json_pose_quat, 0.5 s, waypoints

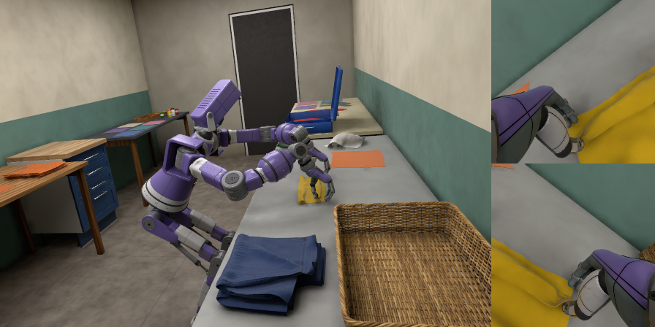R 674 -210 26, -11 0 -99, 99 0 -11, 26, tips 15 26 124, 21 67 125, 4 68 125, -13 68 122. L 662 69 27, -10 0 -99, -99 0 10, 27, tips 15 -26 124, 21 -68 125, 4 -68 125, -12 -68 122. Base. Camera 711 -1601 608, -23 93 -28, 97 21 -12
{"right": {"position": [0.674, -0.210, 0.026], "rotation": [0.040, -0.705, -0.707, 0.039], "gripper": 0.026, "thumb": [0.015, 0.026, 0.124], "index": [0.021, 0.067, 0.125], "middle": [0.004, 0.068, 0.125], "ring": [-0.013, 0.068, 0.122]}, "left": {"position": [0.662, 0.069, 0.027], "rotation": [0.036, 0.705, -0.707, -0.037], "gripper": 0.027, "thumb": [0.015, -0.026, 0.124], "index": [0.021, -0.068, 0.125], "middle": [0.004, -0.068, 0.125], "ring": [-0.012, -0.068, 0.122]}, "base": [0.000, 0.000, 0.000]}

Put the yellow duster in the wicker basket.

{"right": {"position": [0.687, -0.210, 0.026], "rotation": [0.037, -0.706, -0.707, 0.034], "gripper": 0.036, "thumb": [0.015, 0.020, 0.124], "index": [0.021, 0.072, 0.125], "middle": [0.004, 0.072, 0.125], "ring": [-0.013, 0.074, 0.122]}, "left": {"position": [0.675, 0.068, 0.027], "rotation": [0.034, 0.706, -0.707, -0.034], "gripper": 0.038, "thumb": [0.015, -0.020, 0.124], "index": [0.021, -0.073, 0.125], "middle": [0.004, -0.073, 0.125], "ring": [-0.012, -0.074, 0.122]}}
